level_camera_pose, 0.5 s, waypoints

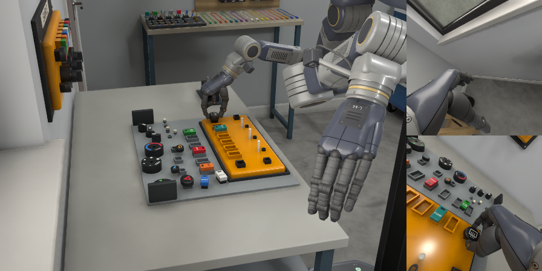R 27 617 1394, 0 100 -7, -97 -2 -23, 16, tips 15 24 124, 15 66 125, 7 45 62, -10 43 56, -22 42 50. L 191 391 599, 0 100 0, 58 0 82, 96, tips 15 12 123, 21 -106 124, 4 -106 125, -13 -107 122, -28 -104 102. Base. Camera 673, 0 45 90, 100 1 0
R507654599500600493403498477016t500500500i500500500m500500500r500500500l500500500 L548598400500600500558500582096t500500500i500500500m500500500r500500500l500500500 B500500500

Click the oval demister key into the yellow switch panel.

R507656599500600493403498477001t503531489i505471489m500500501l500500501
